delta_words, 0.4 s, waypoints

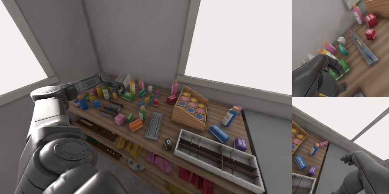R 506 194 227, 0 100 0, 67 0 74, 96, tips 15 -12 123, 21 106 124, 4 106 125, -13 107 122, -28 104 102. L -199 494 700, 5 100 6, -60 8 -79, 21, tips 15 -29 124, 24 -64 126, 6 -65 125, -10 -40 66, -21 -39 60. Base. Head 42 36. Camera 641, -1 60 80, 100 1 0

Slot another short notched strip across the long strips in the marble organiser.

R right 0 L left 59 down 55 away 23 tipaway 1 ccw 11 close 1t500500500i500500500m500500500r500500499l500500500 B500500500
